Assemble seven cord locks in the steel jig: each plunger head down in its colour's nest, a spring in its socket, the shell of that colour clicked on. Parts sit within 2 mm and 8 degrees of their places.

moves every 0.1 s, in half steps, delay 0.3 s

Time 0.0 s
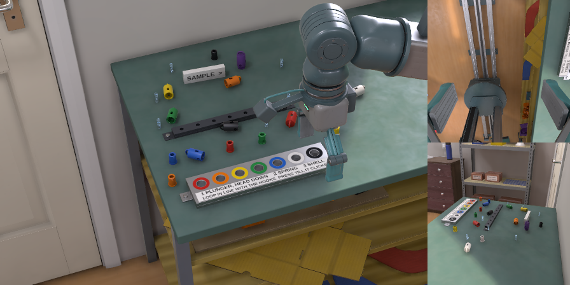C542 R531697459500600500469500595096e555647461

hold
R500496500
R500484500e500484500
R500468500e500468500
R500450500e500450500
R500436500e500436500
R500434500e500434500
R500436500e500436500
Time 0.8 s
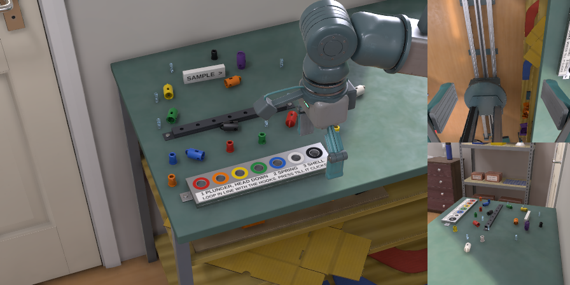C542 R531695459500600500469500595096e555645461

R500440500e500440500
R500440500e500440500
R500440500e500440500
R500442500e500442500
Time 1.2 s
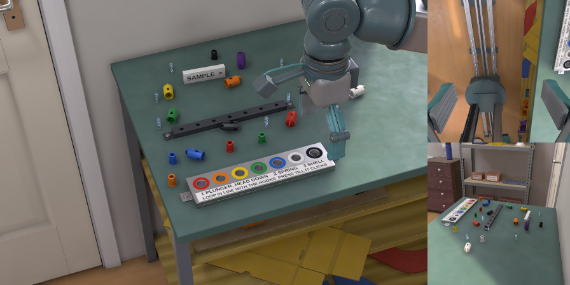C542 R531684459500600500469500595096e555634461

R500450500e500448500
R500462500e502460499
hold
R500492500
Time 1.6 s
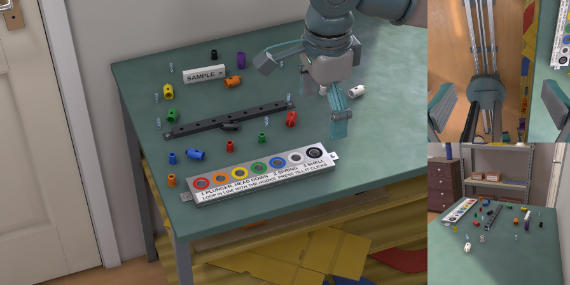C542 R531675459500600500469500595096e555625461

hold
hold
R502504506500502500460
R506514516500502500460
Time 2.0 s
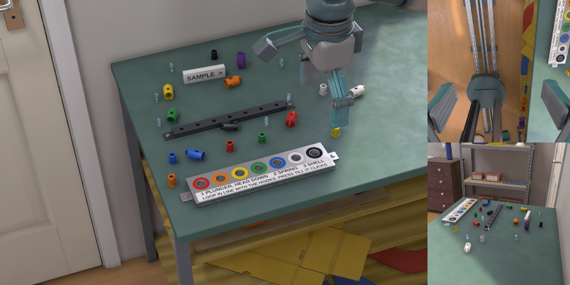C542 R531670459500600500469500595096e555620461

R511534538500506500460
R519554563500510500500
R526572583500514500460
R531584595500516500460
R532590602500516500462
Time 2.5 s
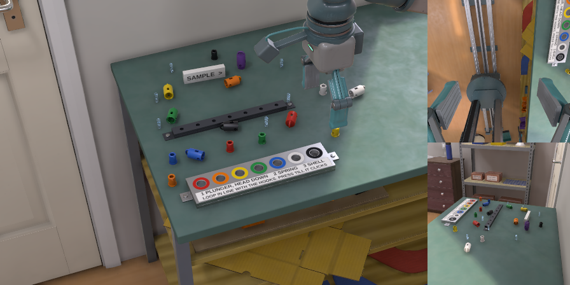C542 R532673463500600500471500596083e556622463

R533592603500518500500
R533592603500518500500
R533592603501518502500
R532586599503516500500
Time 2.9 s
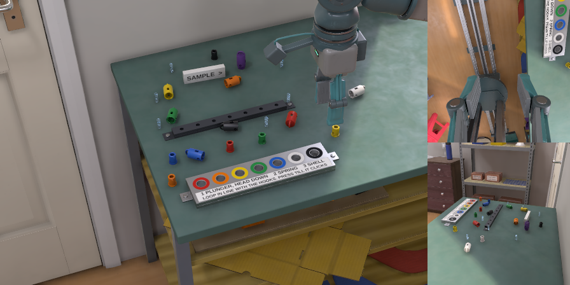C542 R537687478500600499479501598040e561633476

R528580589503514500500
R520558567500510500500
R514538544500508500500
hold
